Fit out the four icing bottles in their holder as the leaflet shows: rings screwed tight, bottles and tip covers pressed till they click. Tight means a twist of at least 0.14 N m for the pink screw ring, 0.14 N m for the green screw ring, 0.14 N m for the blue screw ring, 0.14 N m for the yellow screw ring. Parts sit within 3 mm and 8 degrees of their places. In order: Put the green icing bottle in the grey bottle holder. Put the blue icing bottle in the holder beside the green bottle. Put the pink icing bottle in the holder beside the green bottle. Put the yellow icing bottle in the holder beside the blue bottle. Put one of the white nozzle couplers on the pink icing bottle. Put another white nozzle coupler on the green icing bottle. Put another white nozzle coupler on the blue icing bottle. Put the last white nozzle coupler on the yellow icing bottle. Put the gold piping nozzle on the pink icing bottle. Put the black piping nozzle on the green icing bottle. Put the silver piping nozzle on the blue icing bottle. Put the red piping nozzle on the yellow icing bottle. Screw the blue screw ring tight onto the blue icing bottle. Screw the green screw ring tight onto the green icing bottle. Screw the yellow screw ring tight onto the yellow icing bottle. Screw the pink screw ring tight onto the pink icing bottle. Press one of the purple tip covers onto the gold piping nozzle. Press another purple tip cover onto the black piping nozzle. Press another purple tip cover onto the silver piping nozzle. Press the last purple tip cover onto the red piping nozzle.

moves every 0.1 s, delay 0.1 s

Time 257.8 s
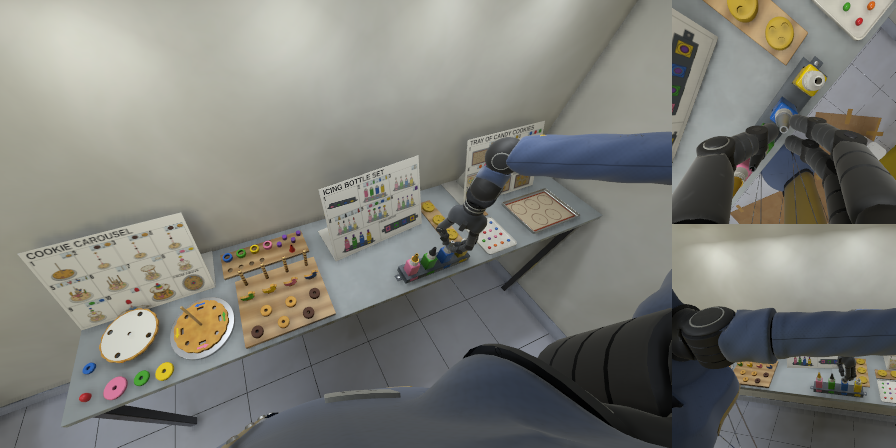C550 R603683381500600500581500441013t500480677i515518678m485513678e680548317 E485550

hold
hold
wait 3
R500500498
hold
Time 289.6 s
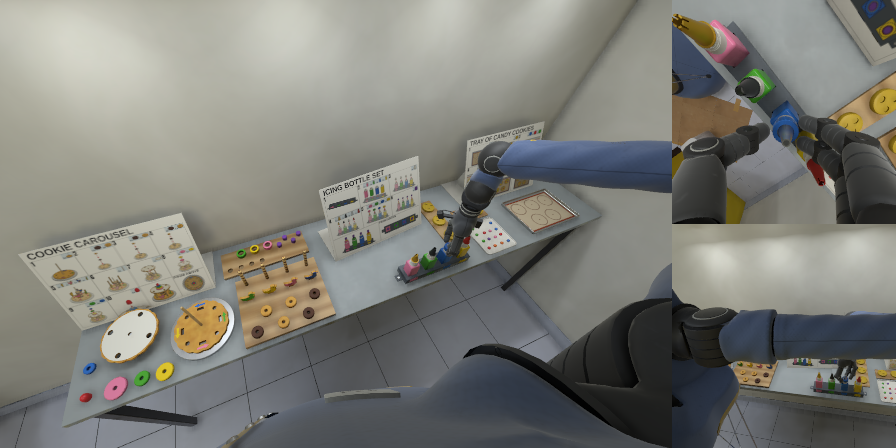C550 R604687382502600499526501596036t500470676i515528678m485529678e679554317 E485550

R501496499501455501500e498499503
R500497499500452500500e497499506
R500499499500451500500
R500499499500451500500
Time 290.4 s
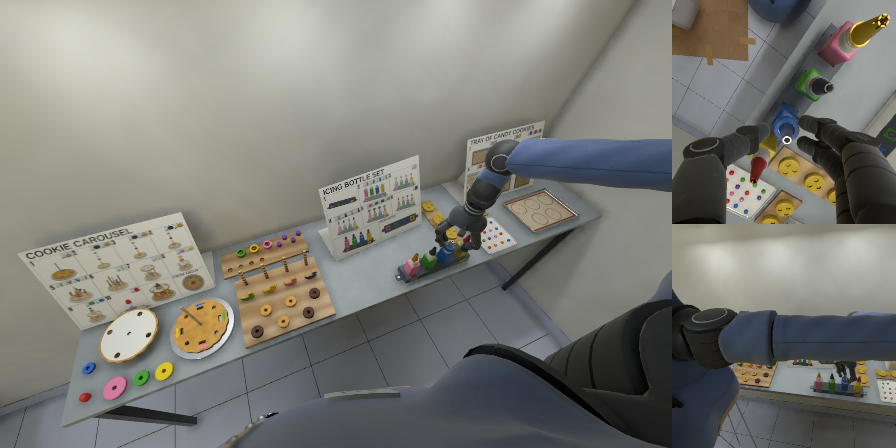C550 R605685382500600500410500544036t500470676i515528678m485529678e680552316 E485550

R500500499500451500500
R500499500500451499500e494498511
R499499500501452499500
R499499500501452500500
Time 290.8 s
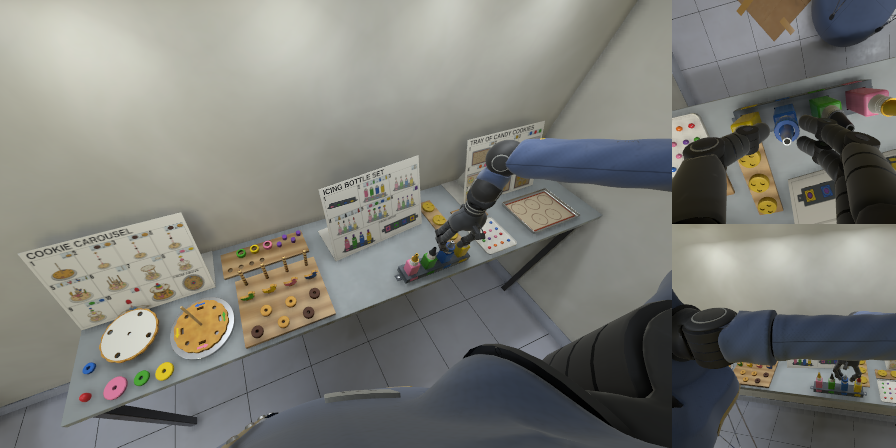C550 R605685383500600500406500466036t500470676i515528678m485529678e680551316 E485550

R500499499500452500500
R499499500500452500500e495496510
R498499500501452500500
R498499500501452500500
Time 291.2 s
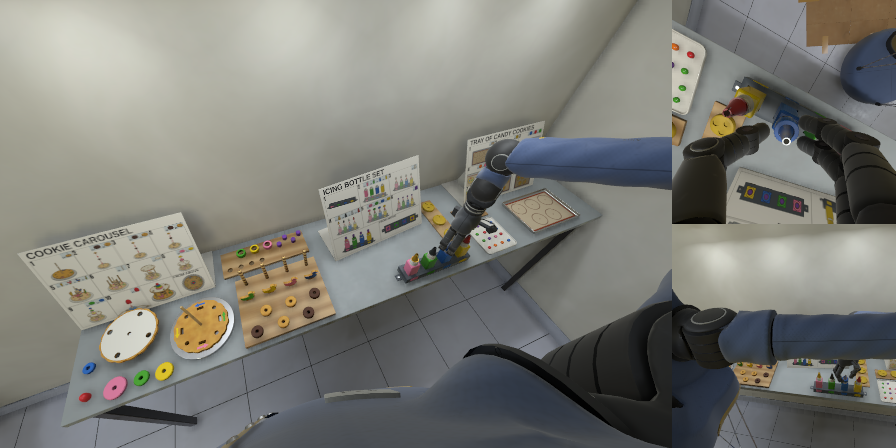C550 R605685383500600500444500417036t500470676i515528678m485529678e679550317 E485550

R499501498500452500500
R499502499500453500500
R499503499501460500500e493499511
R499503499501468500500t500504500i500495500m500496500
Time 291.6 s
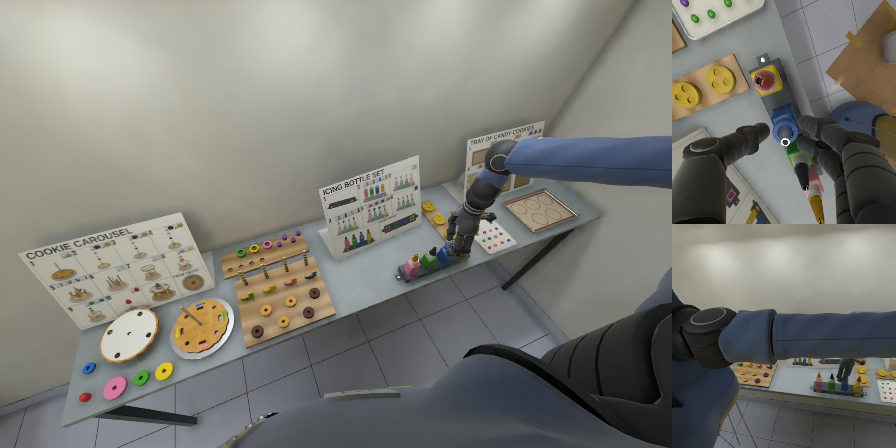C550 R604686384499600500509500400036t500470676i515528678m485529678e679550318 E485550

R499501499501482500500
R499500498500494500500t500504500i500495500m500496500
Rt500504500i500494500m500495500
Rt500504500i500495500m500501500
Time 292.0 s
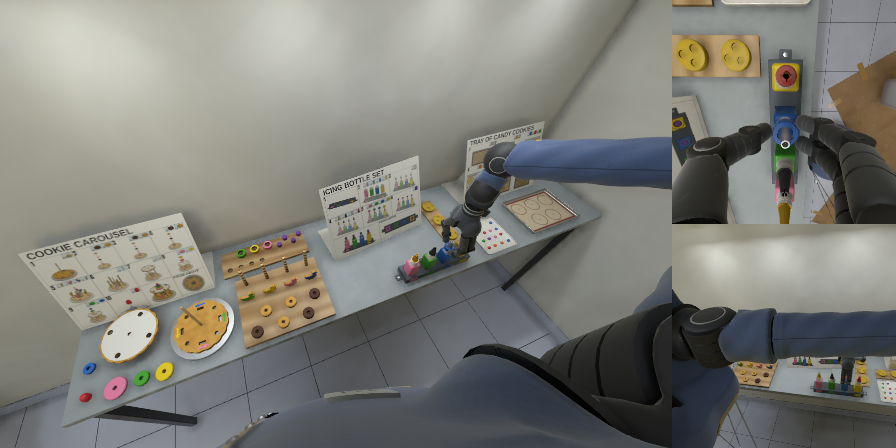C550 R604687383499600500531500405027t500474677i515523679m485525678e679550318 E485550

Rt500499500i500499500m500499500
Rt500504499i500497499m500497499
Rt500508497i500494497m500493498
R500499499500502500500t500507498m500495499
R500499499500512500500t500508498i500494498m500494499
R500499499500524500500
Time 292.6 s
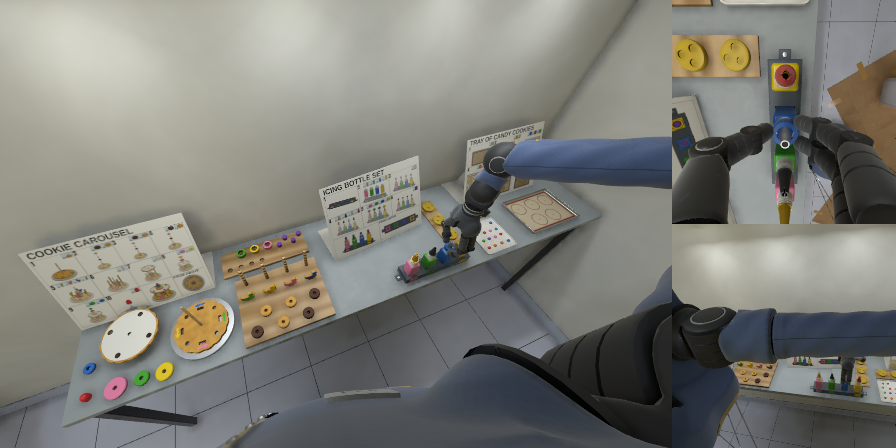C550 R604687383499600500528500404026t500475676i515522678m485524678e679551318 E485550

R500499499500536499500i500493498m500493498
R500499498500544499500e496499508
R500499499500547500500t500509497i500492498m500492498
R500499499500549500500t500510496i500491497m500492497
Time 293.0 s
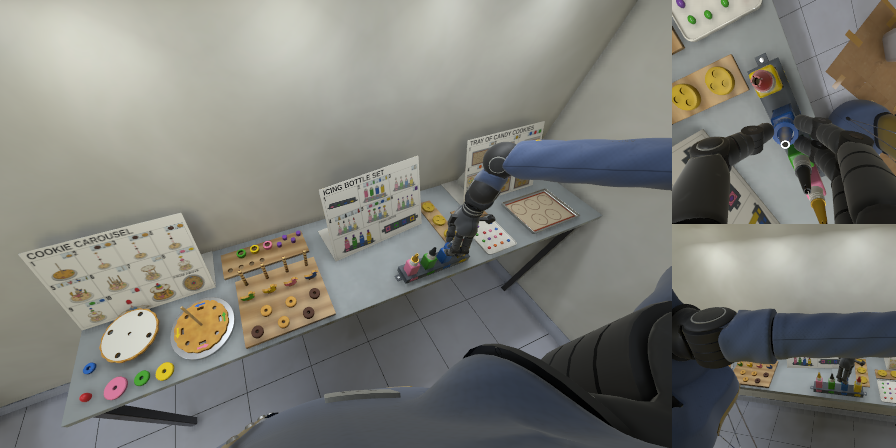C550 R604687383500600500474500403025t500476676i515522678m485524678e679551317 E485550

R500499498500549500500t500511496i500490497m500491497
R500499499500549500500t500510496
R500499499500548500500e497501506
R500499499500548500500
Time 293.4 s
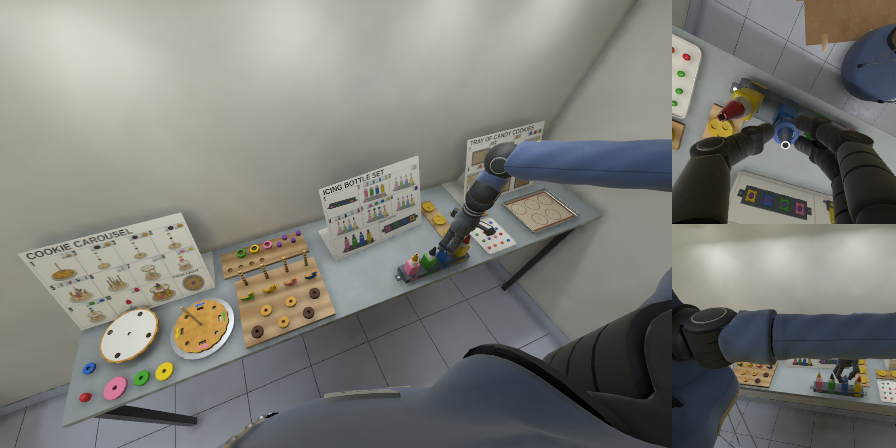C550 R605687383500600500417500445024t500476676i515522678m485524678e680552317 E485550

R500499499500548500500
R500499499500549500500
R500499499500549500500e495499509
R500499500500549500500
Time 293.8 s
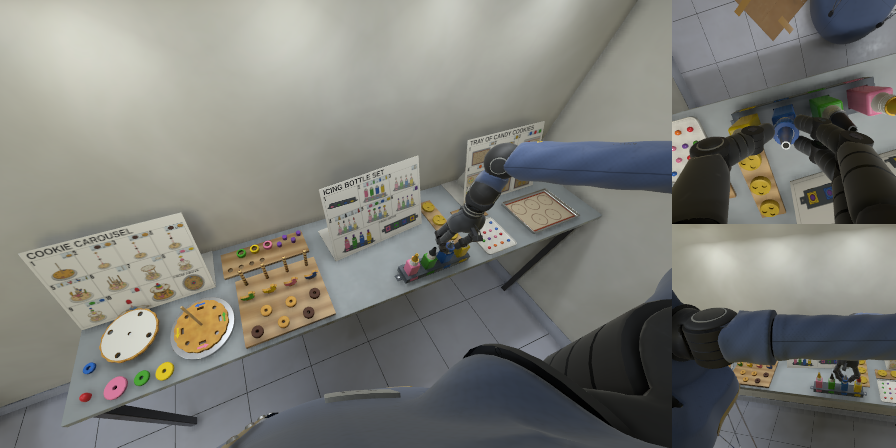C550 R604687382500600500402500521024t500476676i515522678m485524678e680552317 E485550

R500498500500548500500
R500499500500548500500
R500499500500549500500
R500498500500549500500
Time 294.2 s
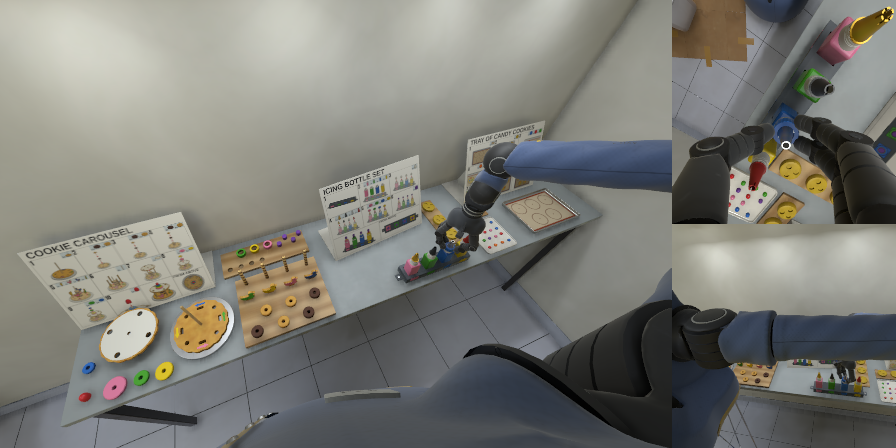C550 R604687382500600500440500580024t500476676i515522678m485524678e680553317 E485550

R501499500500549500500e496500507
R501499500500549500500
R501498500500548500500
R501499499500542500500
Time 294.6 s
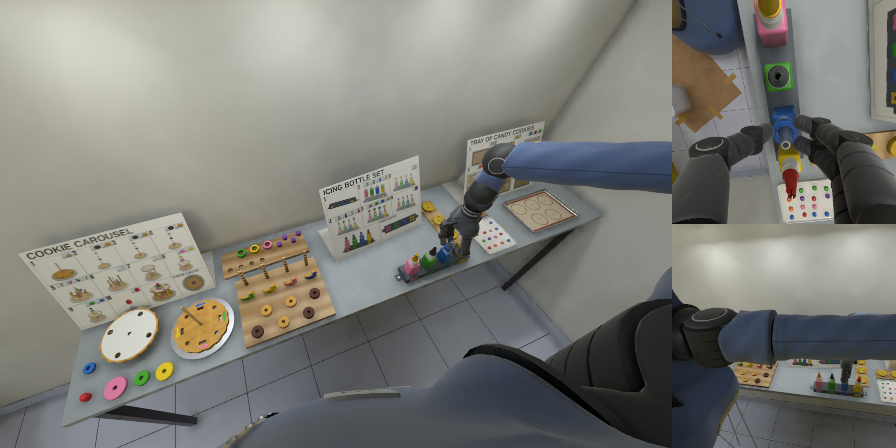C550 R604688382500600500507500600024t500475676i515521678m485523678e680554317 E485550

R501499499500534500500
R502498499500521500500
R502498499500508500500
hold
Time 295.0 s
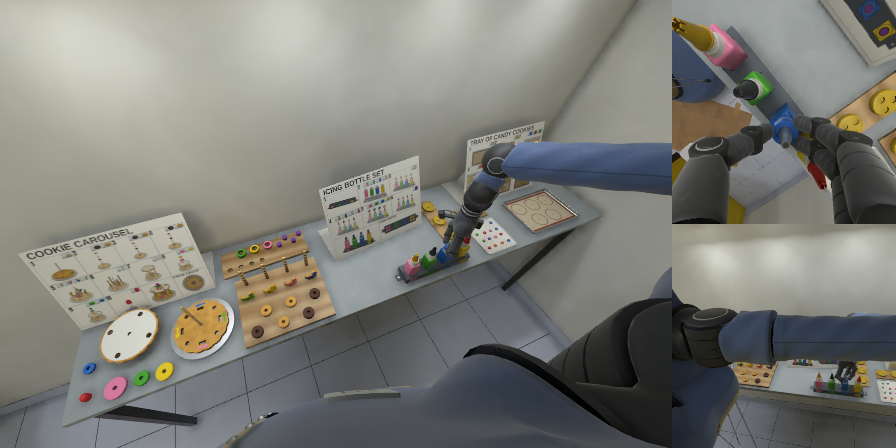C550 R603688383500600500539500592024t500475676i515521678m485523678e680555316 E485550

hold
Rt500507498i500495498m500496499
Rt500501500i500499500m500499500
Rt500499500i500501500m500501500
Rt500498500i500503500m500503500
Rt500497500i500504500m500504500
hold
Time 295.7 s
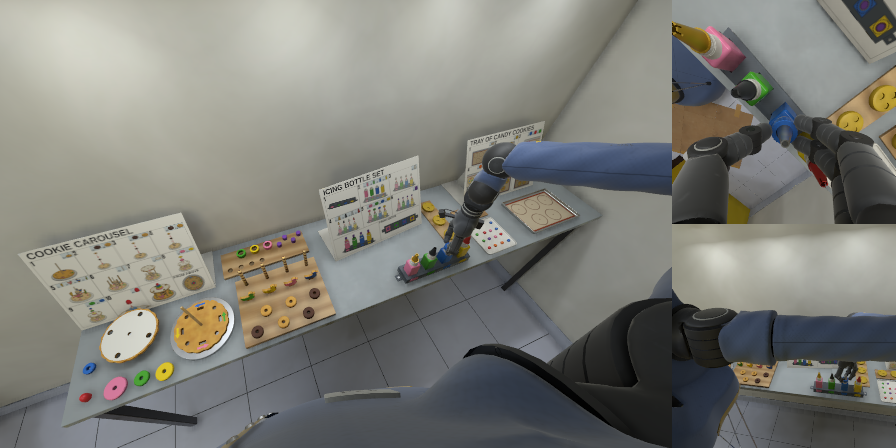C550 R604688383500600500539500592030t500472677i515524678m485525678e680554316 E485550

hold
Ri500504500
R499499499500496500500m500501500
R499498498500485500500e496497508
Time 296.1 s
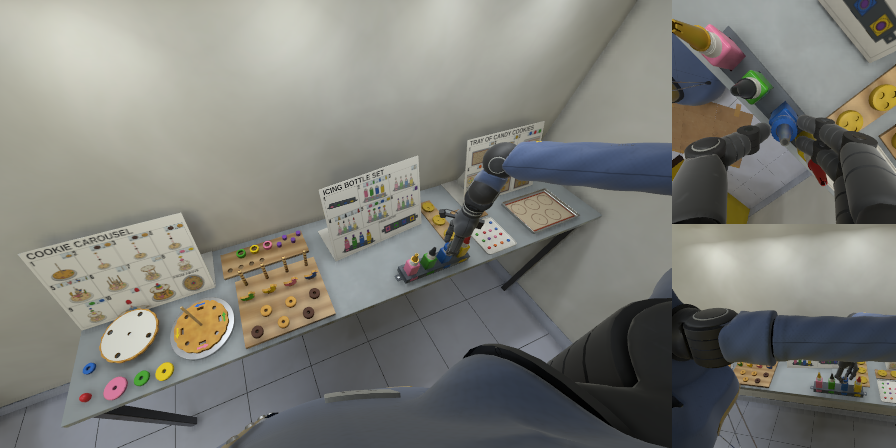C550 R604687383500600499535500594035t500471677i515528679m485528678e680554316 E485550

R500496498500472500500m500501500
R500495499501461500500
R500496498501454500500
R500498498500451499500
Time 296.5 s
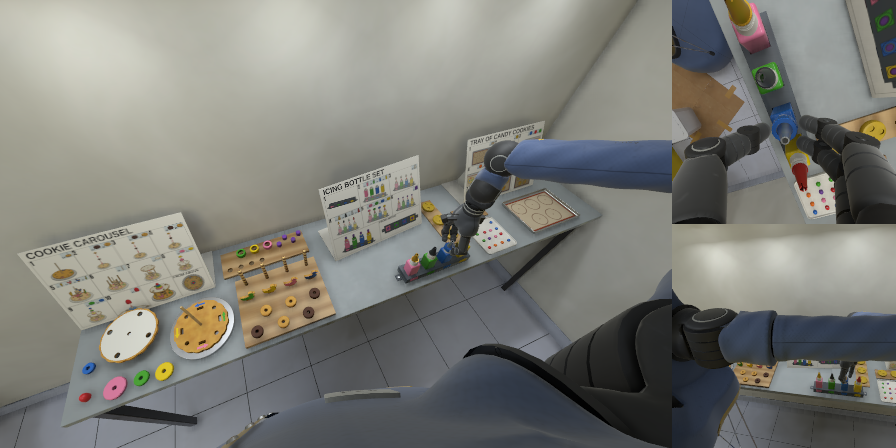C550 R604686383500600500485500599036t500471677i515529679m485528678e680553316 E485550

R500499498500451499500e494499510
R500500499500451500500
R500499499500452500500
R500499499500452500500e496498508
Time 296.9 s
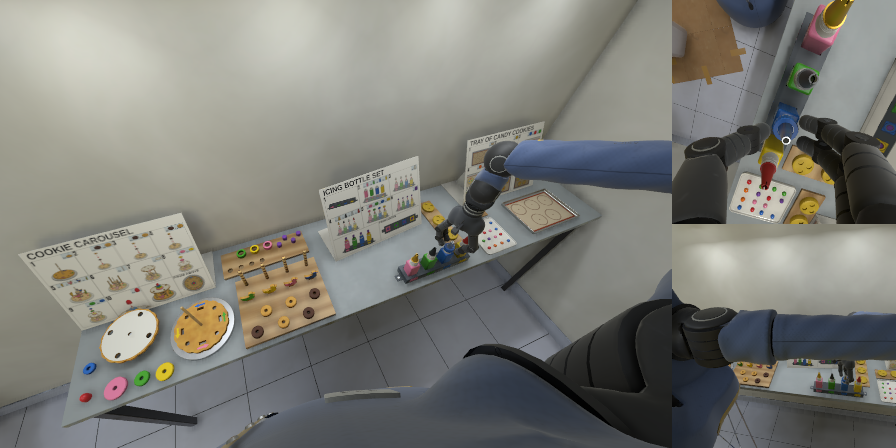C550 R604686382500600500418500558036t500471677i515529679m485528678e680553316 E485550

R500499499501453500500
R500499500501452500500
R500499499500452500500
R500499500500451500500e494499510
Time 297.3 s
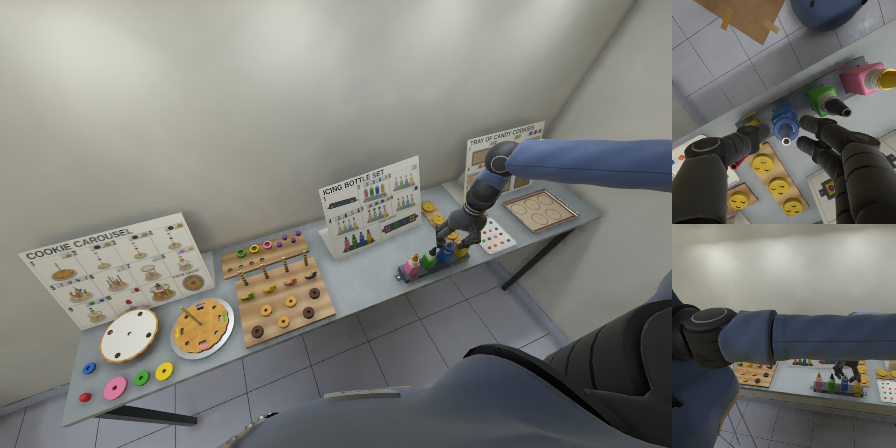C550 R604686383500600500400500491036t500471677i515529679m485528678e680552316 E485550

R500499500501450500500
R500499500501450500500
R500500499501451499500e494499510
R499499500501451499500
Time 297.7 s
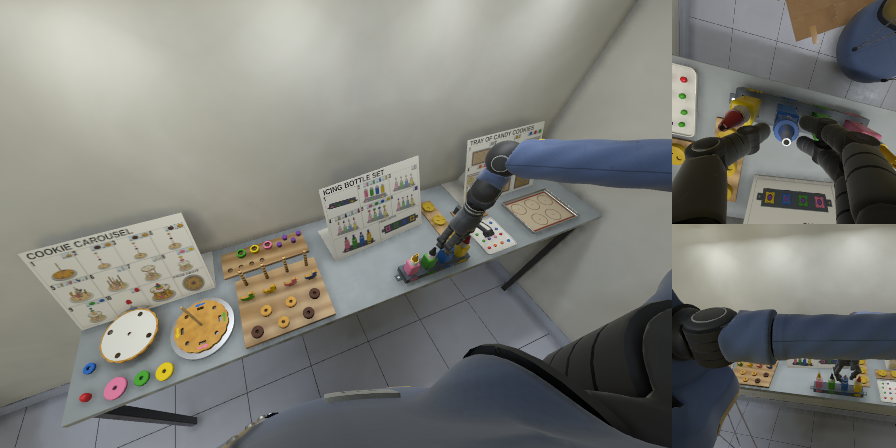C550 R605686383500600500426500433036t500471677i515529679m485528678e680552316 E485550

R498499500501451500500
R498499499500451500500e495499509
R499499499500451500500
R499499500501451500500
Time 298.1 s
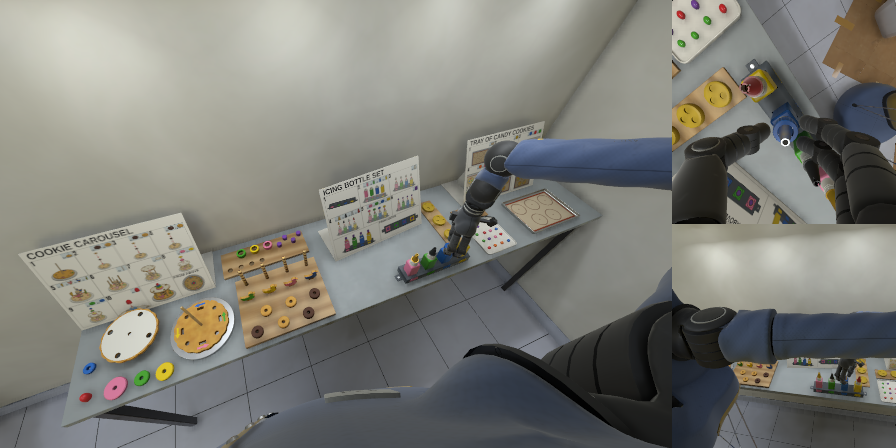C550 R604686384500600500498500400036t500471677i515529679m485528678e679551317 E485550

R499499499501451500500e494497510
R498500498500450500500
R498500499500451500500
R499502498501453500500
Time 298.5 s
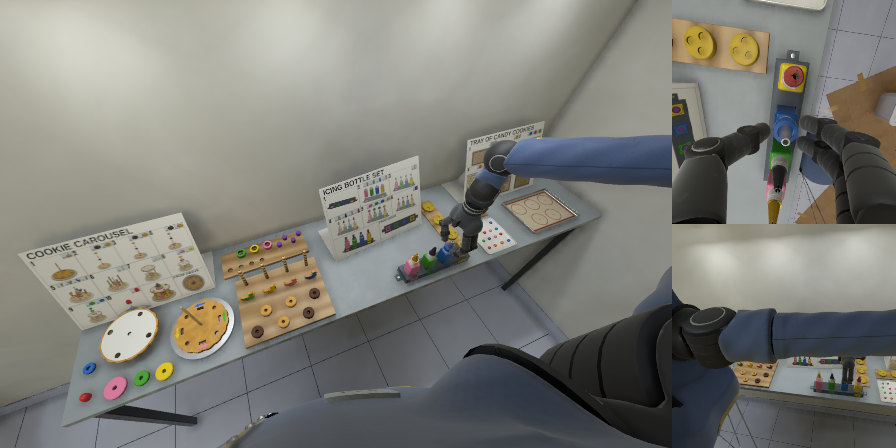C550 R604686383500600499559500419036t500471677i515529679m485528678e679550318 E485550

R499502498501460500500
R499502498500470500500t500505500i500494499m500495500e494497511
R499501499500484500500
Rt500505500i500494500m500495500
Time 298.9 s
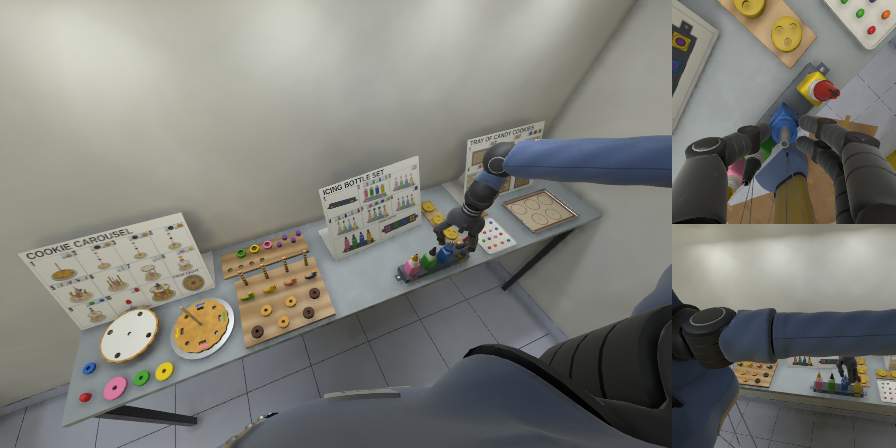C550 R604687383500600500588500452030t500473677i515525678m485525678e678549319 E485550

Rt500499500i500495500m500495500
Ri500495500m500500499
Ri500495500m500501500
Rt500505498i500498499m500497499
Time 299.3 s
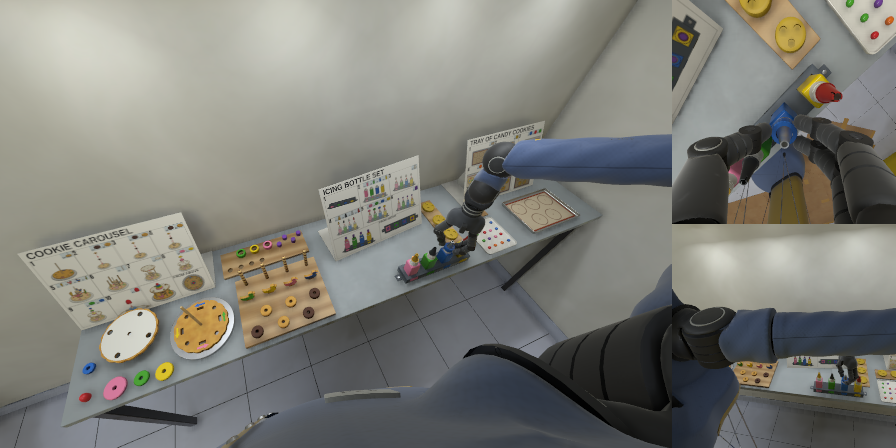C550 R604687383500600500588500452028t500472677i515521679m485524678e678549319 E485550

Rt500511497i500495498m500492498
R499499499500503500500t500511497
R499499499500513500500t500509498m500494499
R500499499500525500500t500509497i500493498m500493498
R500499499500537500500t500511496i500492497m500491497
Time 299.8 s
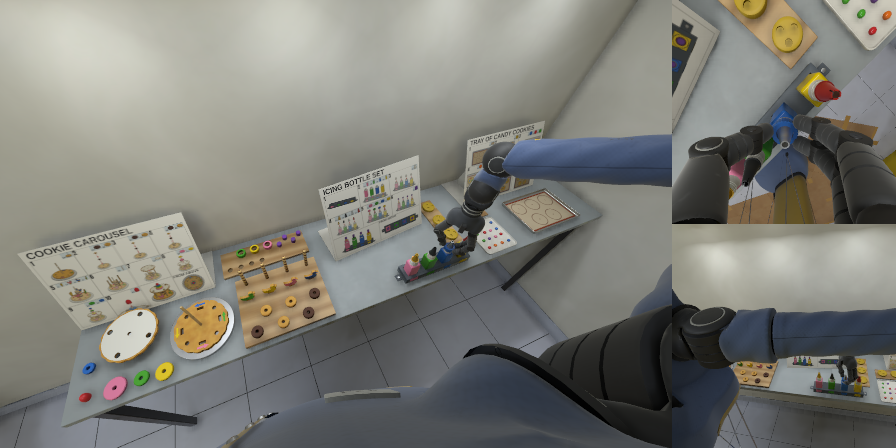C550 R604687383499600500577500437025t500475676i515521678m485523678e679550318 E485550

R500499499500545500500t500512496i500491497m500490497
R500499499500548500500t500513495i500490496m500489496e496500507
R500499499500548500500t500515495i500489496m500488496
R500499499500549499500m500487496
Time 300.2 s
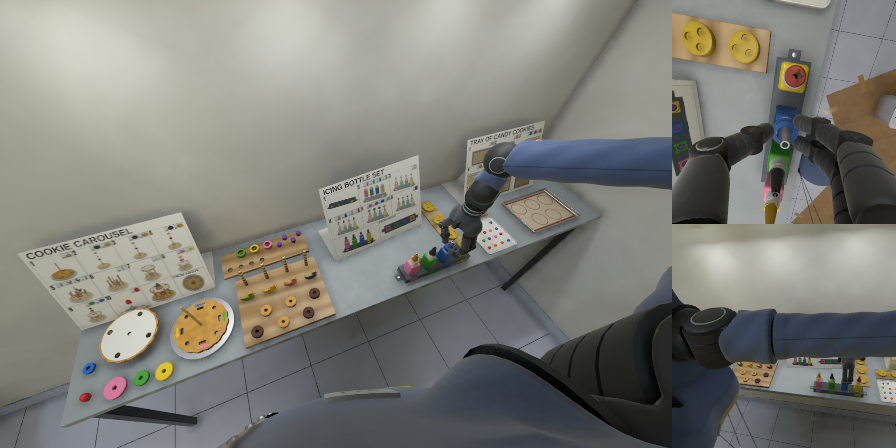C550 R604688383499600500521500402024t500476676i515521678m485523678e679550318 E485550

R501499499500549500500i500488496
R501499499500548500500
R501499499500549500500e495501508
R500499499499549500500
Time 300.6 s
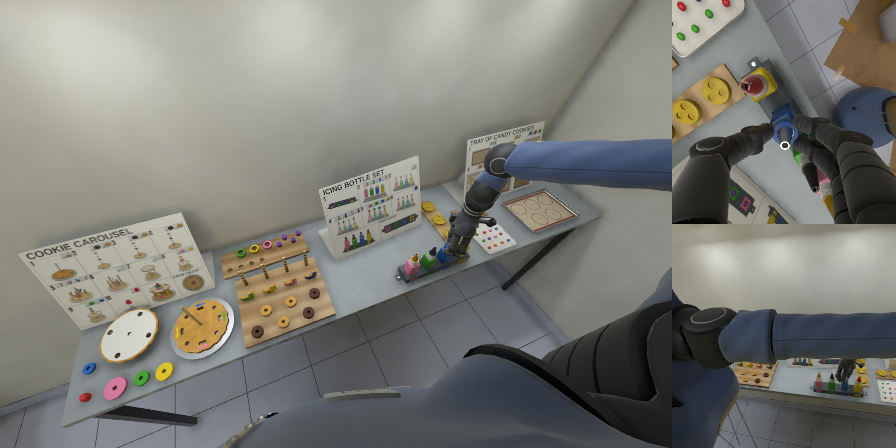C550 R604688383500600500459500409024t500476676i515521678m485523678e679551317 E485550

R500499499500548500500
R500499499500548500500
R500499499500548500500
R500499499500549500500e495501508
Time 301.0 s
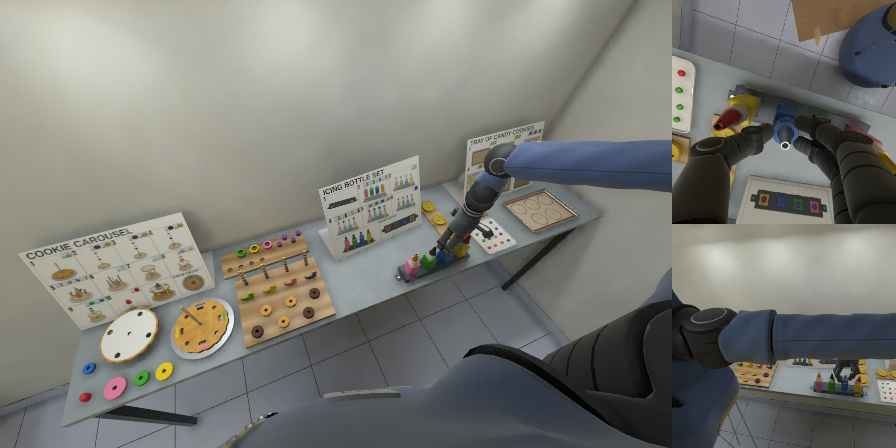C550 R604688383500600500406500466024t500476676i515521678m485523678e680553317 E485550

R500499499500549500500
R500499499500549500500
R501499499500549500500
R501499499500548500500e496501507
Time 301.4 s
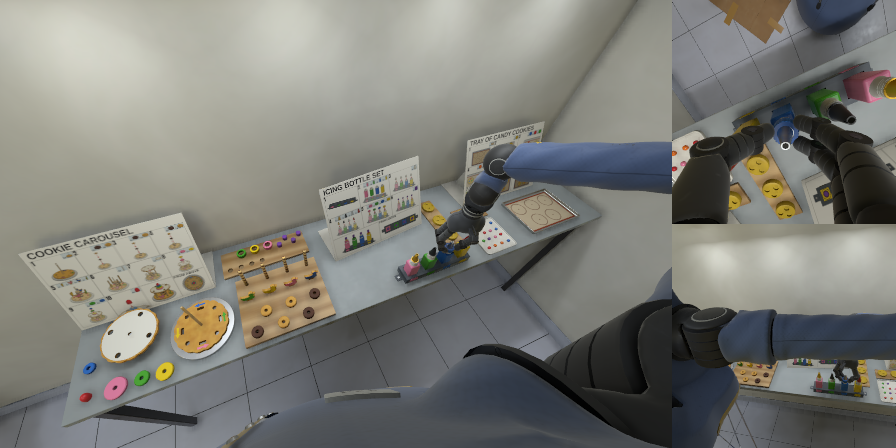C550 R604688382500600500404500528024t500476676i515521678m485523678e680553316 E485550

R500499500500548500500
R500499500500548500500
R501499500500543500500
R502500501500534500500t500514495i500492497m500485495
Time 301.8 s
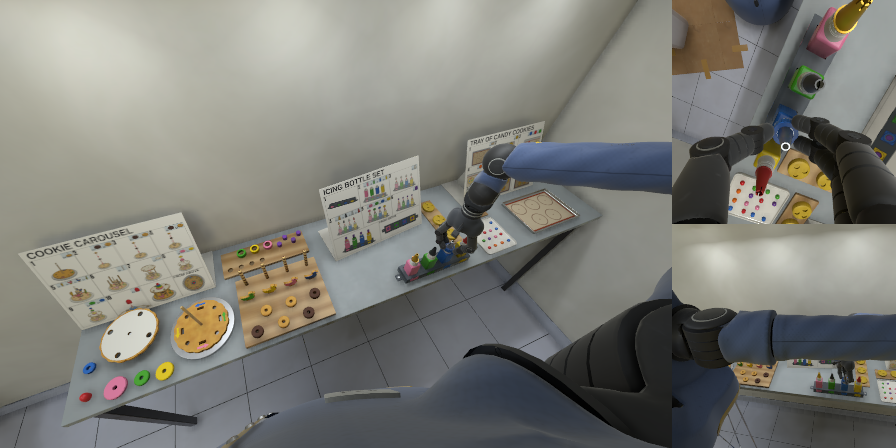C550 R603688382500600500449500586022t500476676i515517677m485524678e680554317 E485550

R504500501500520500500
R505499501500508500500i500497499m500483494
hold
Ri500495498m500486496
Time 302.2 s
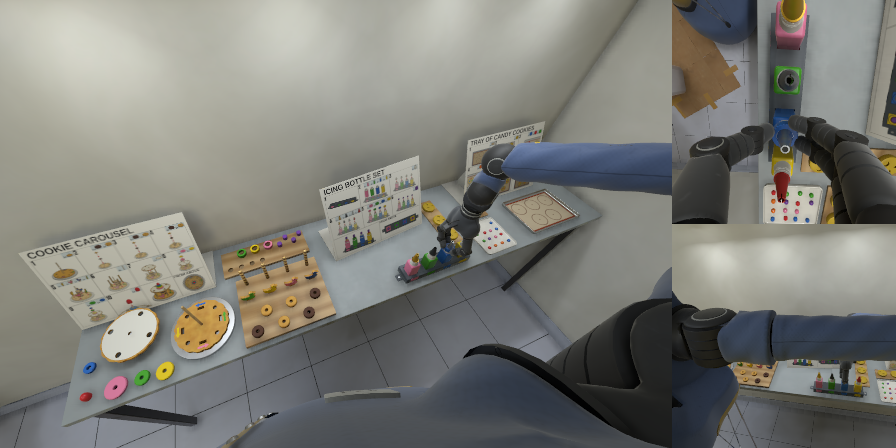C550 R603688382500600500465500594021t500476676i515515677m485525678e680554317 E485550

Rt500512496i500496498m500489497
Rt500504499i500498499m500496499
Rt500499500i500501500m500501500
R506500501t500498500i500502500m500502500
Rt500497500i500503500m500503500
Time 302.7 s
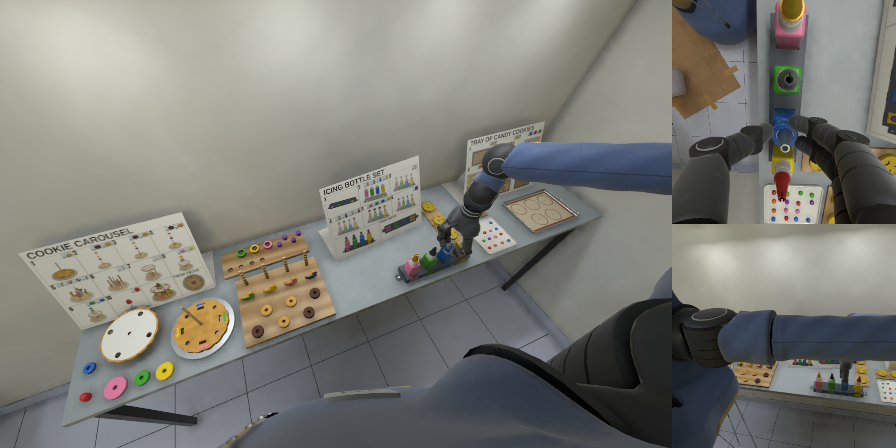C550 R604688383500600500465500594027t500473677i515519677m485526679e680554317 E485550

Rt500497500i500502500m500504500
Rt500495500i500509500
Ri500511500
Rt500498500i500511501
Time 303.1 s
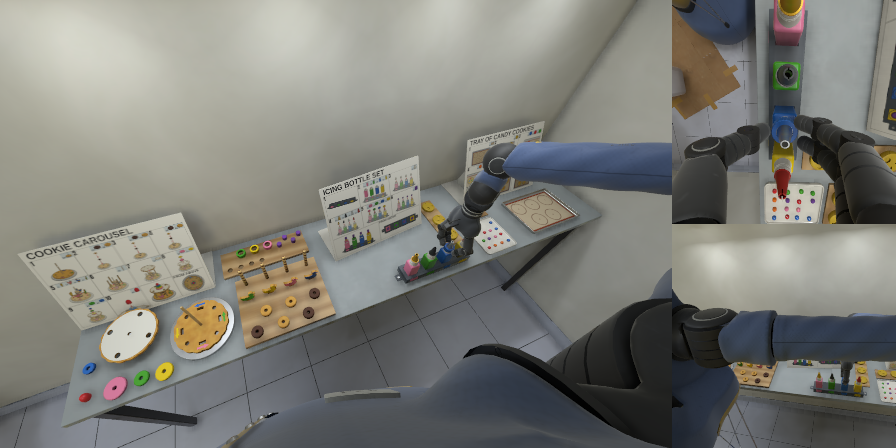C550 R604688383500600500465500594038t500468677i515528677m485530679e680554316 E485550

Ri500506501
Rt500501500i500500501
Ri500498500m500500499
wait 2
R498490498t500499500i500501500m500501500
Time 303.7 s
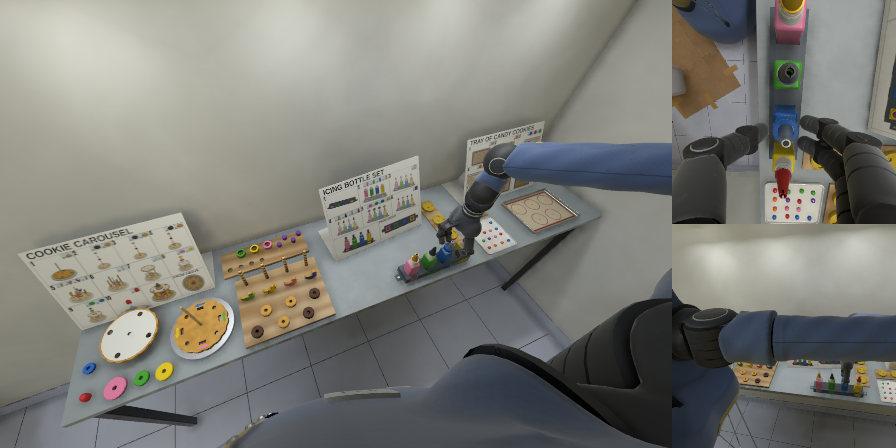C550 R604688383500600500465500594038t500469677i515530678m485530678e680554316 E485550

R495481498e496495507
R481473499500498500500e491491516
R464469500500495500500e484492527
R449474501500490499500e475497539
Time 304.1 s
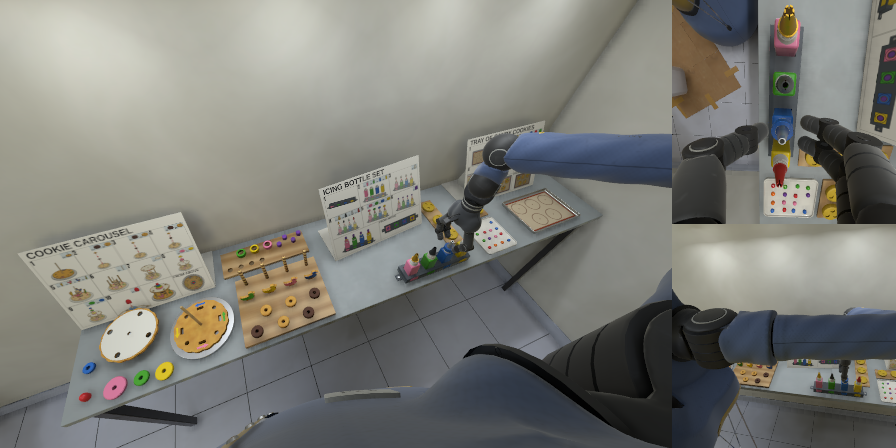C550 R597677383500600500462500593040t500468677i515531678m485530678e678550319 E485550

R440482501500485499500e468498548
R437490501499481500500
R437493502499478500500
R436495501500477500500
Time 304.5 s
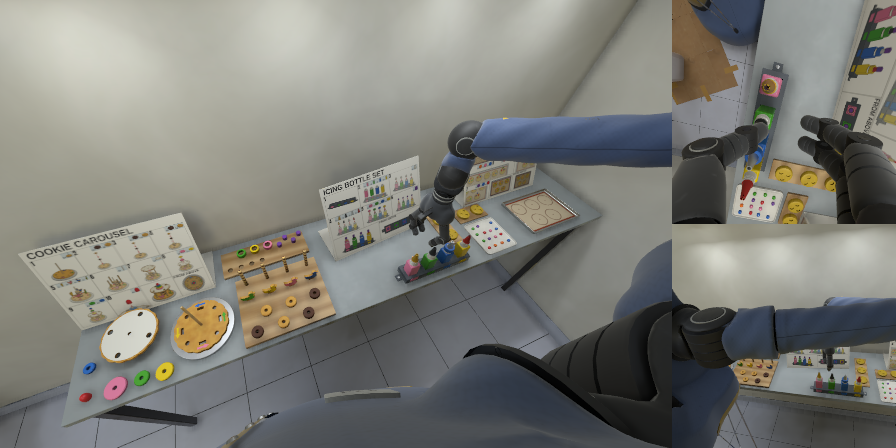C550 R571672383500600500439500579040t500468677i515531678m485530678e665551337 E485550

R437498500500477500500e450501551
R437499501500476500500e448499549
R435500502500476500500e445502547
R436503501500476500500e442505544
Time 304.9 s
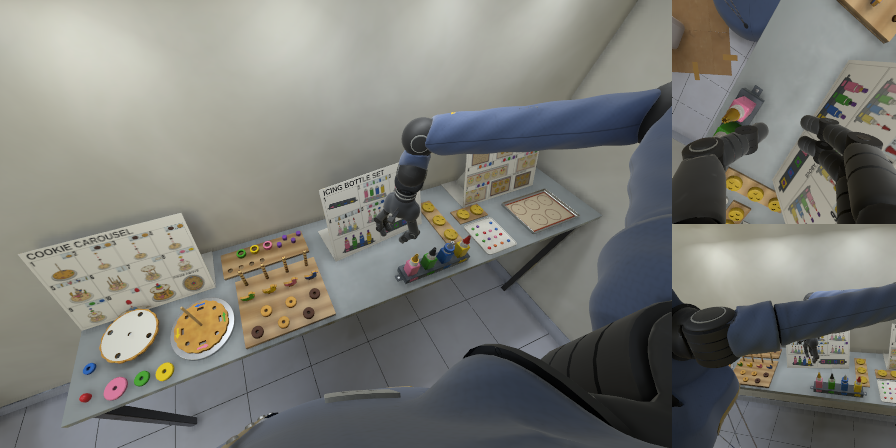C550 R544673384501600500416501554040t500468677i515531678m485530678e644551357 E485550

R437503501500477501500e440505540
R437504501500476501500e438505537
R437504501500477501500e439503533
R438506501501477500500
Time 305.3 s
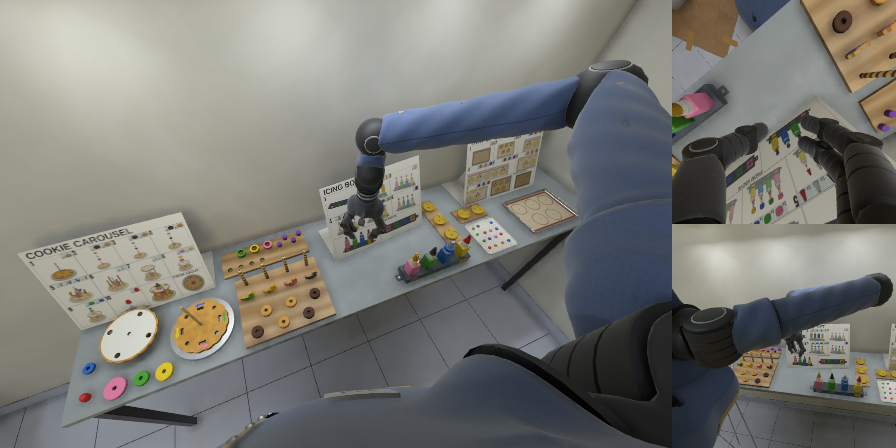C550 R517674384500600499402501521040t500468677i515531678m485530678e620551372 E485550

R438506501501476500500
R438507501500476501500e434506523
R439508501500477501500
R439508502501477501500
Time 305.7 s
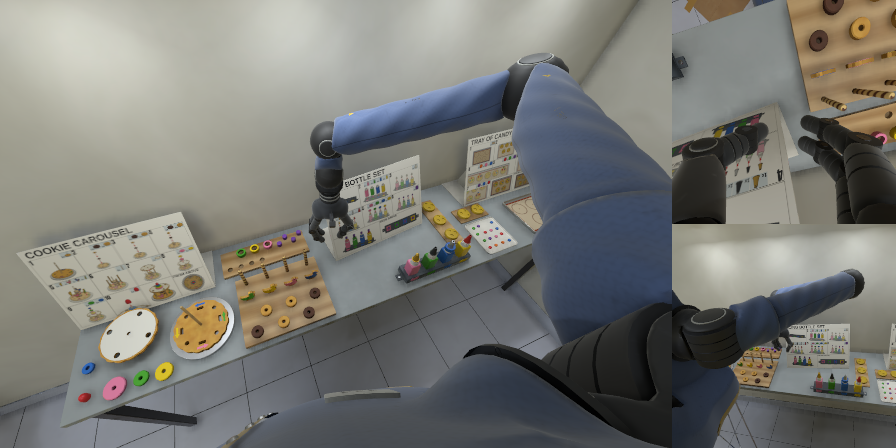C550 R487677385501600500402501482040t500468677i515531678m485530678e594552382 E485550

R438508501501477501500
R439510501501476501500e433507509
R438511501500476501500e431504506
R439511502501477501500
